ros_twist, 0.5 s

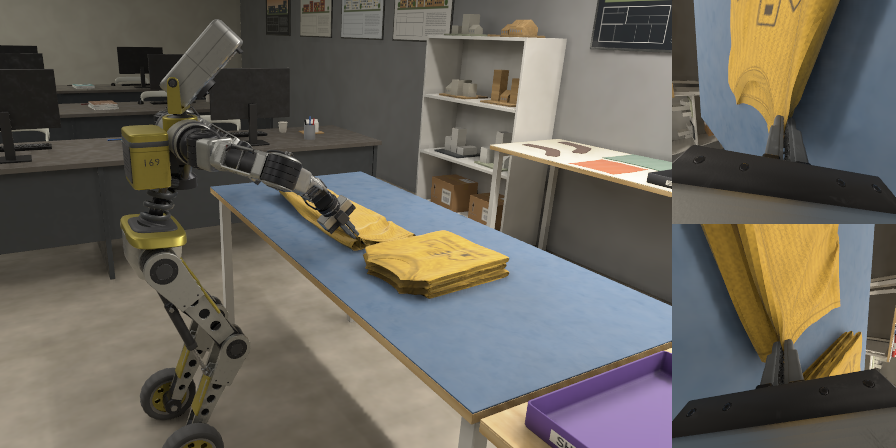R 486 -308 52, 66 0 -75, 75 0 66, 4. L 482 309 52, 67 -1 -75, -75 0 -67, 4. Base. Camera -357 -1731 646, 45 83 -32, 88 -47 3

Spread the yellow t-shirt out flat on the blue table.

right_twist: {linear: {x: -0.032, y: 0.000, z: -0.040}, angular: {x: 0.00, y: 0.00, z: 0.02}}
right_gripper: {position: 0.001}
left_twist: {linear: {x: -0.038, y: -0.001, z: -0.040}, angular: {x: -0.02, y: -0.01, z: 0.01}}
left_gripper: {position: 0.002}
cmd_vel: {linear: {x: 0.000, y: 0.000}, angular: {z: 0.000}}
